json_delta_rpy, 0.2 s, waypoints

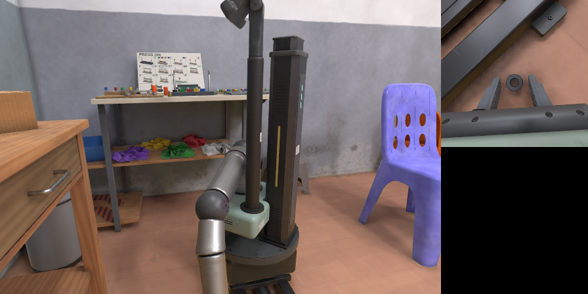R -269 509 18, -48 -5 -88, -10 100 0, 44. Base. Camera -402 906 876, 51 -82 -26, -85 -52 -1

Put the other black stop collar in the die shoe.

{"arm": {"position": {"x": -0.1, "y": -0.2, "z": 0.2}, "rotation": {"roll": 0.3, "pitch": -0.1, "yaw": 0.5}, "grip": 0.04}, "base": {"forward": 0.0, "left": 0.1, "turn_left": 0.0}}
